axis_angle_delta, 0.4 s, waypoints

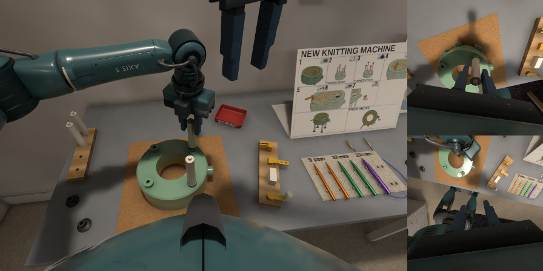R 341 -53 423, -2 -2 -100, 56 -83 1, 38. L 469 33 168, 0 1 -100, -40 -92 -1, 29. Base. Head 0 49. Camera 107 0 551, 66 0 -75, 0 -100 0

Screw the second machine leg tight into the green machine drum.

right position: 0.0 0.0 0.0; rotation: 0.24 0.15 0.96 0.1
left position: -0.1 0.0 0.0; rotation: 0.01 -0.02 1.00 52.2
